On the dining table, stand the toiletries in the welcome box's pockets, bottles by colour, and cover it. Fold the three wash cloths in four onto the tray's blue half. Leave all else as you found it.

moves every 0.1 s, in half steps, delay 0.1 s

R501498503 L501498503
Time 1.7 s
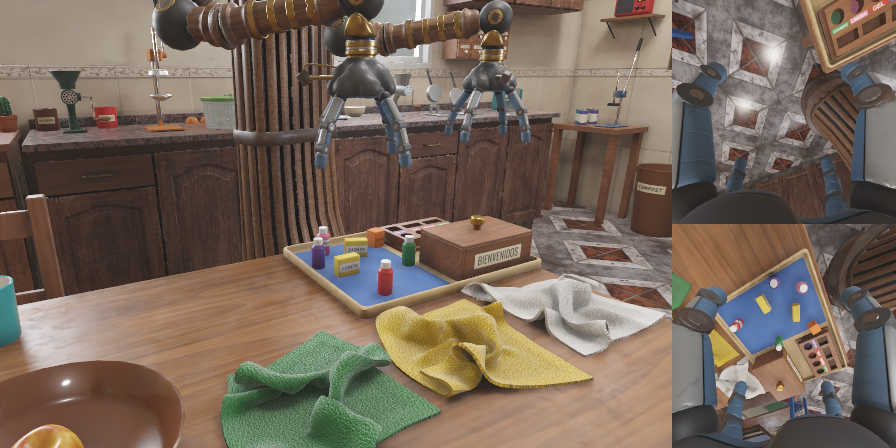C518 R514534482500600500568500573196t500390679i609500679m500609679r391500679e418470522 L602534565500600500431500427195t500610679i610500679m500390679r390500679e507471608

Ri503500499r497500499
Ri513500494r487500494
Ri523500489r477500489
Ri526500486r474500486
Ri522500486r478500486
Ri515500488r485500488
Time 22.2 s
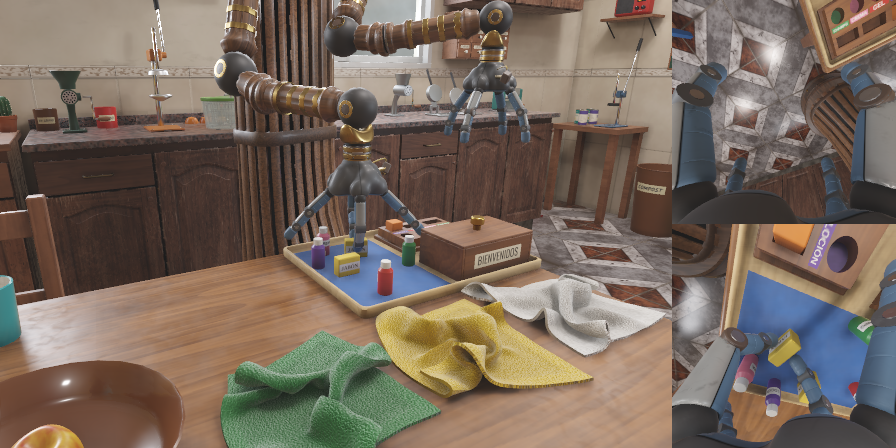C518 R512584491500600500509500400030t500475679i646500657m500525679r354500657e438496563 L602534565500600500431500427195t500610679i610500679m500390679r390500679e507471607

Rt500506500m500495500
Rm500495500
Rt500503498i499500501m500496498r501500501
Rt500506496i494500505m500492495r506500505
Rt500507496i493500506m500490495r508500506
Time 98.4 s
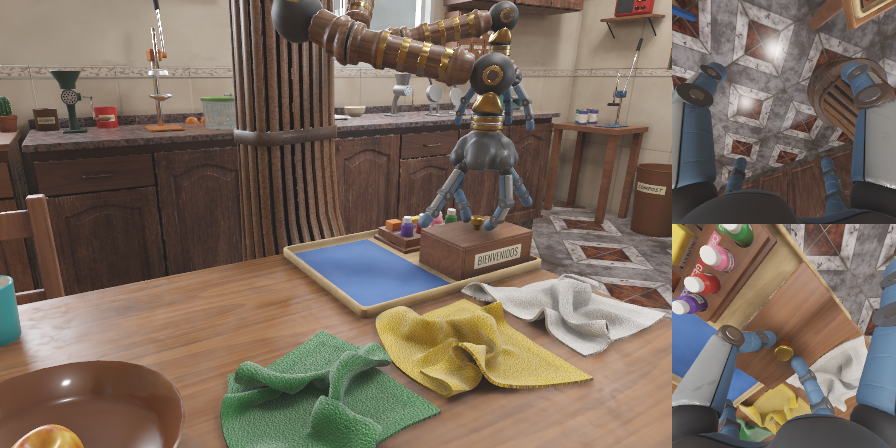C518 R575568480500600500549500413040t500471679i646500658m500530679r357500660e481467515 L617530596500600500431500427195t500610679i610500679m500390679r390500679e514475610

hold
hold
hold
Rt500502500m500497499r498500498
R500496504497500501500t500505498i496500503m500492497r500500499
Rt500504500i501500500m500495500r497500497
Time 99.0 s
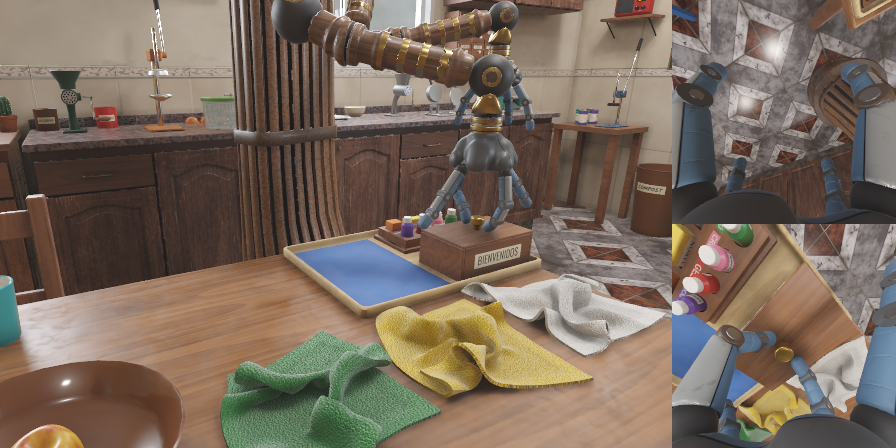C518 R575569480500600500549500413038t500472679i646500658m500529678r357500661e481467515 L616530596500600500431500427195t500610679i610500679m500390679r390500679e514475610

R498498503t500508501m500492501
Rt500501500i502500498m500499500
Rt500509496i496500504m500487494r498500498
Rt500503499i501500500m500497499r496500496
Rt500509497i496500503m500489495r498500498
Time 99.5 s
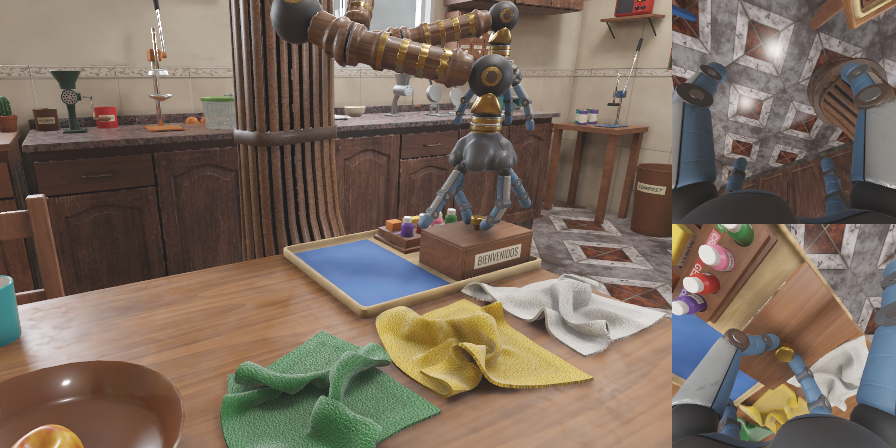C518 R575569480500600499549499413024t500478678i645500658m500522678r359500662e481467515 L616530596500600500431500427195t500610679i610500679m500390679r390500679e514475610

Rt500513494i495500504m500481491r501500501
Rt500516491i492500507m500476486r505500504
Rt500516491i494500505r507500505
Ri495500504r507500505
Ri495500504m500476486r506500504
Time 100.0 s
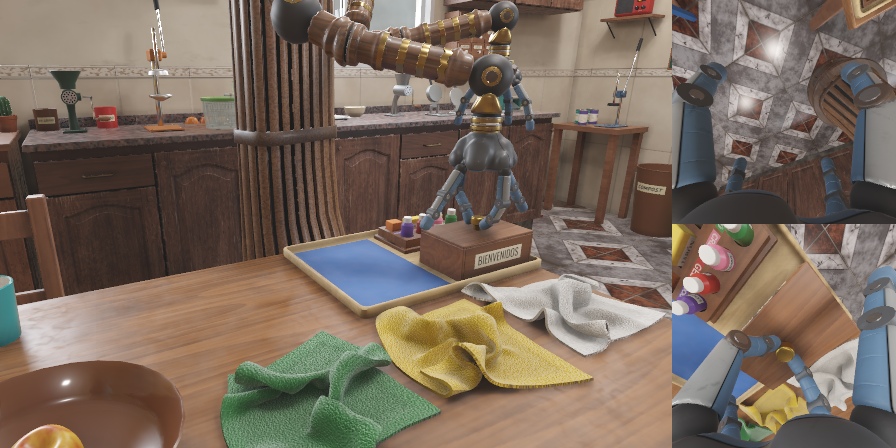C518 R575569480500600499549499413021t500480678i635500667m500520678r364500666e481467515 L616530596500600500431500427195t500610679i610500679m500390679r390500679e514475610

Rr507500505
hold
hold
R501492503i500500499r499500499
R501486503
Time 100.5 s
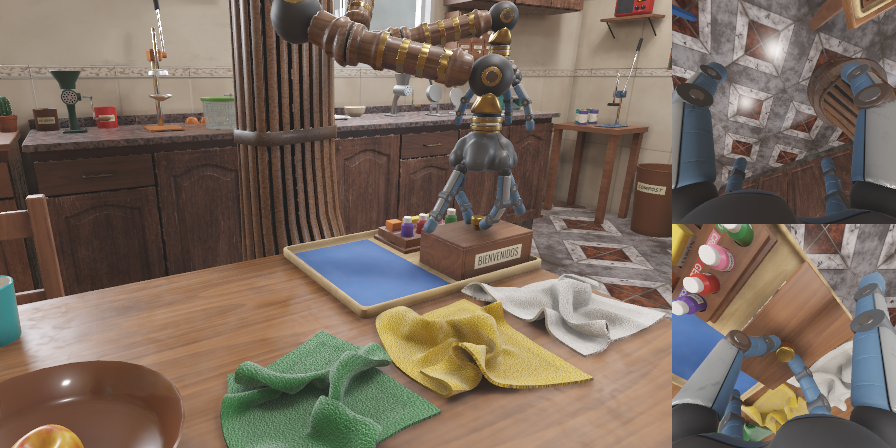C518 R575569480500600499549499413021t500480678i628500672m500520678r373500672e481467515 L616530596500600500431500427195t500610679i610500679m500390679r390500679e514475610

R499476502
R499470502
R498460503
R498456503
R501456503e498486484
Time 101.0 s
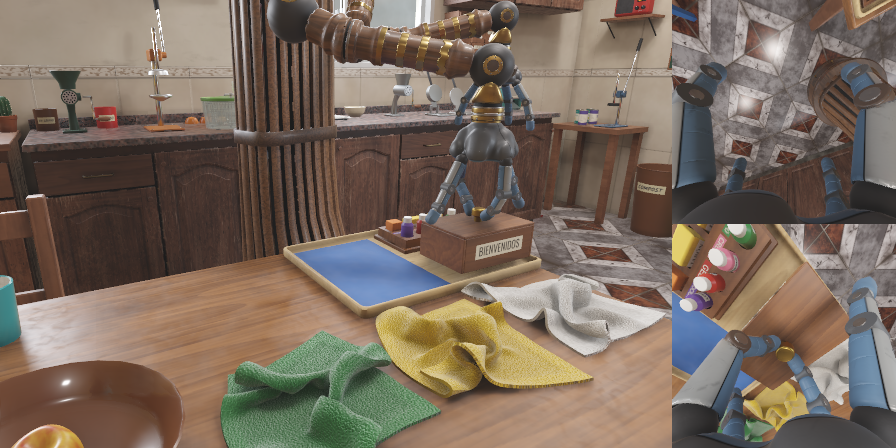C518 R575563480500600499549499413021t500480678i623500675m500520678r375500674e478467514 L617530596500600500431500427195t500610679i610500679m500390679r390500679e514475610

R501456503e501484484
R499456502e500486488
R501456503e500488488
R500456504e500488488
R497458508
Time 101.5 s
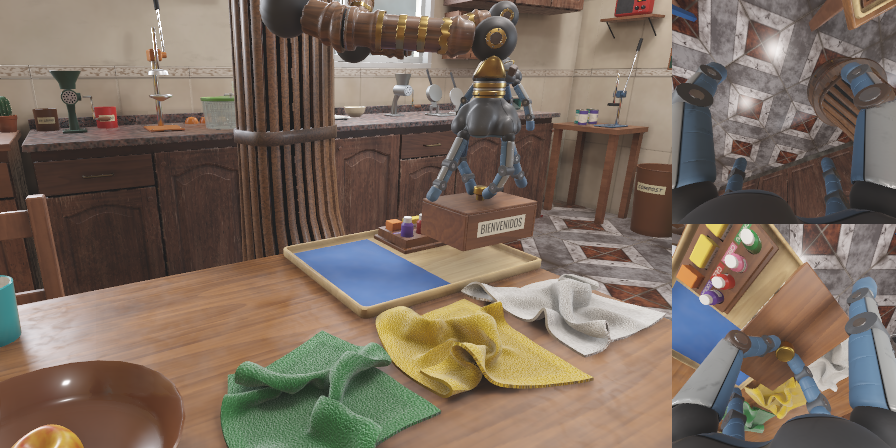C518 R575551480500600499549499413021t500480678i623500675m500520678r375500674e476464510 L616530596500600500431500427195t500610679i610500679m500390679r390500679e514475610

R491466518
R485476531
R479486541
R475494546502500501500
R475496546e476516511
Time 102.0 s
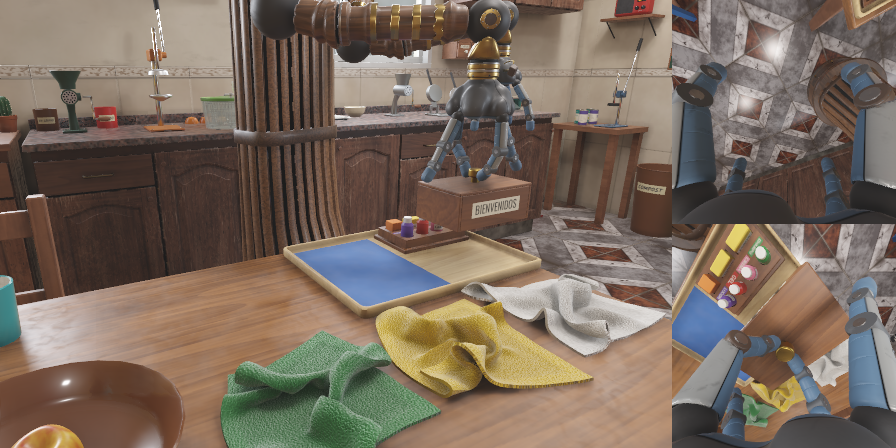C518 R572544486500600499549499413021t500480678i623500675m500520678r376500674e470466511 L616530596500600500431500427195t500610679i610500679m500390679r390500679e514475610

R475498546e476514511
R476498544e477516514
R477498547e479518515
R475496546e479516515
R475496546e479516518
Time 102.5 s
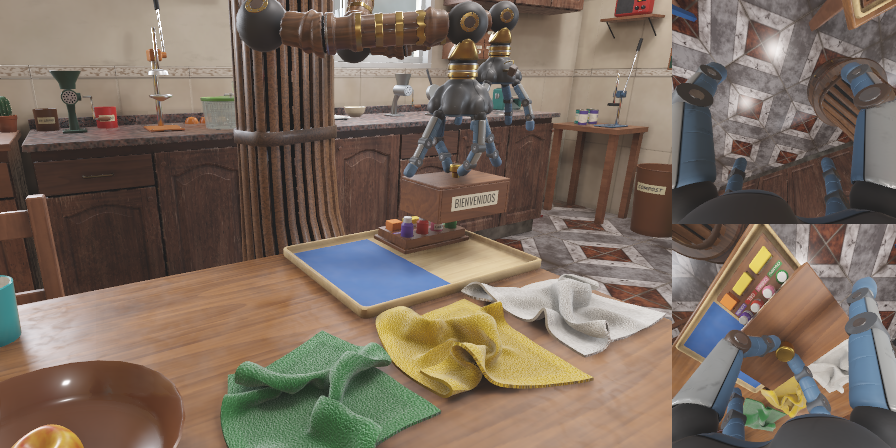C518 R565544498500600499549499413021t500480678i623500675m500520678r376500674e462472515 L616530596500600500431500427195t500610679i610500679m500390679r390500679e514475610

R475496546e479516518
R475496546502500501500e479516518
R476498544e481516519
R476498544e481514519
R475500546e481514519
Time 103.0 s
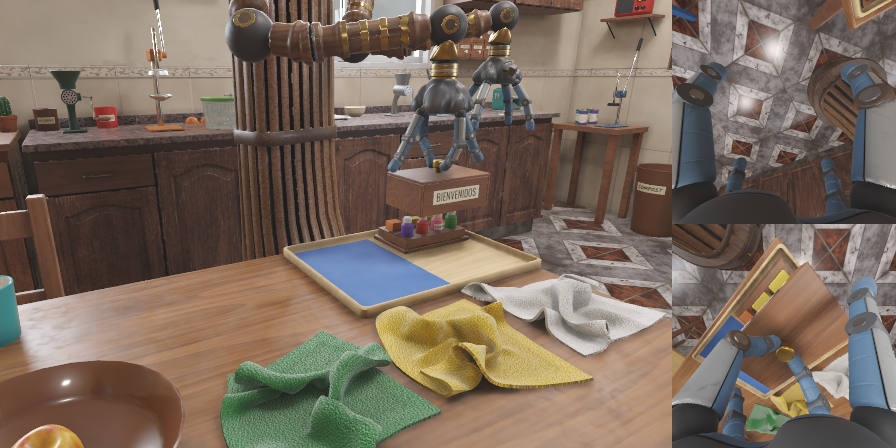C518 R559544510500600500549500413021t500480678i623500675m500520678r376500674e455477521 L616530596500600500431500427195t500610679i610500679m500390679r390500679e514475610

R477504543e483514520
R485512531e489510514
R494518517e496506509
R498522506e501504506
R500524504e502504504
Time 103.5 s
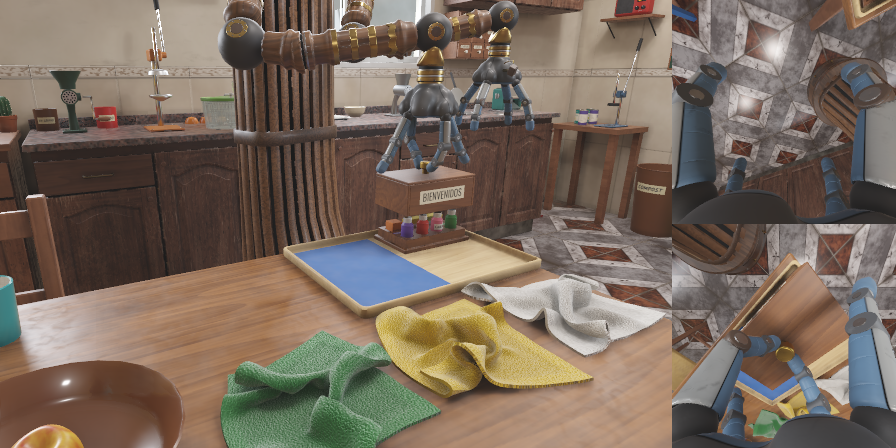C518 R554547518500600500549500413021t500480678i623500675m500520678r376500674e450481526 L616530596500600500431500427195t500610679i610500679m500390679r390500679e514475610

R499524502e502504504
R499522502e502502504
R500522504e502502504
R500522504e502504504
R501518503e502504504
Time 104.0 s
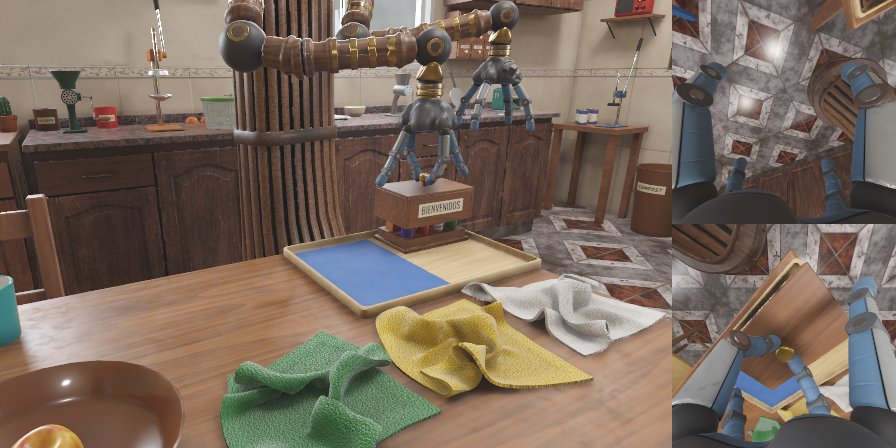C518 R554555518499600500549500413021t500480678i623500675m500520678r376500674e450482528 L616530596500600500431500427195t500610679i610500679m500390679r390500679e514475610

R501514503e502502504
R501512503e503500502
R501506503e502500501
R499500502e501498498
hold
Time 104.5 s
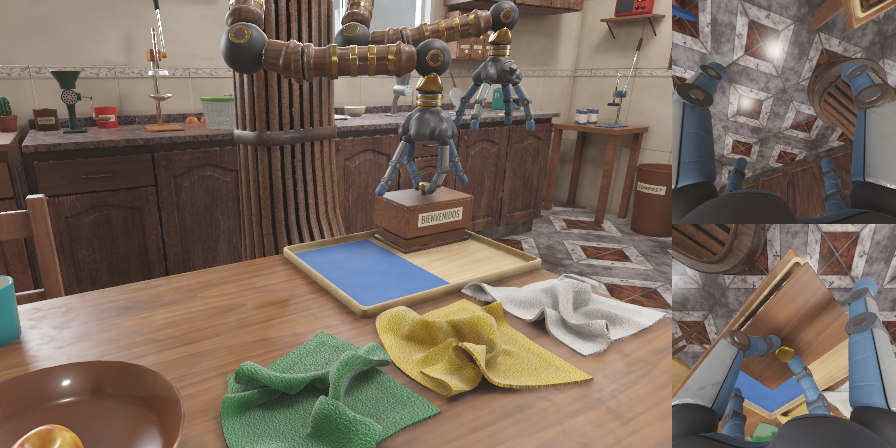C518 R554559518500600500549500413021t500480678i623500675m500520678r376500674e451483529 L617530596500600500431500427195t500610679i610500679m500390679r390500679e514475610

hold
R500496504
hold
Rt500517490i506500496m502476485
R499498502501500498500
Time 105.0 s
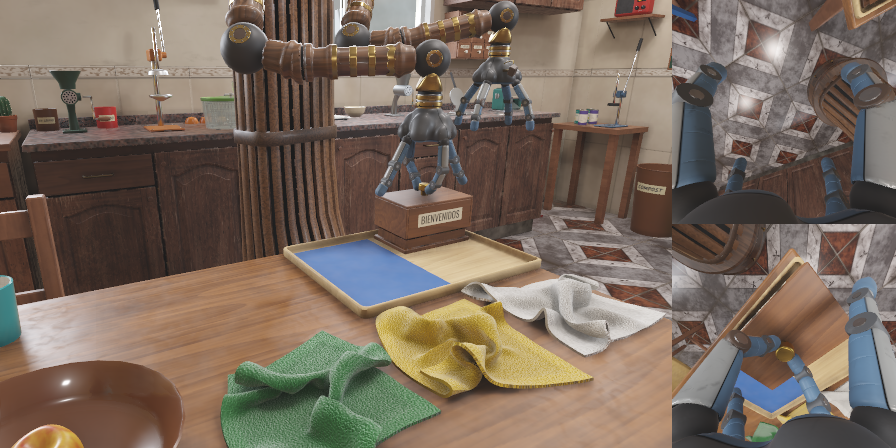C518 R554559519500600500549500413021t500480678i623500675m500520678r376500674e450483529 L616530596500600500431500427195t500610679i610500679m500390679r390500679e514475610

R497500501
R497502501
R497504501m499476485
R499504502
R499504502
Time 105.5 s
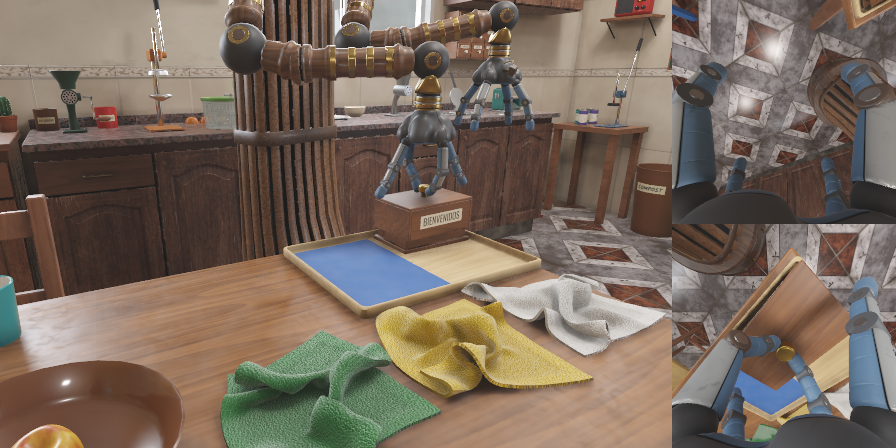C518 R553561518500600501549501413021t500480678i624500674m501520678r376500674e450483530 L616530596500600500431500427195t500610679i610500679m500390679r390500679e514475610

R498504503
R498508503
R501496503
hold
hold
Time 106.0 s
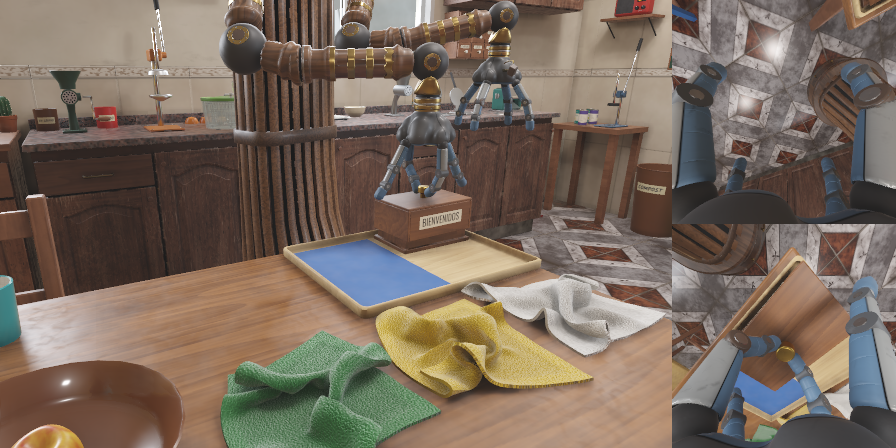C518 R553561518500600501549500413021t500480678i624500674m501520678r376500674e450483530 L616530596500600500431500427195t500610679i610500679m500390679r390500679e514475610

hold
hold
hold
hold
R498496503497502501500
hold
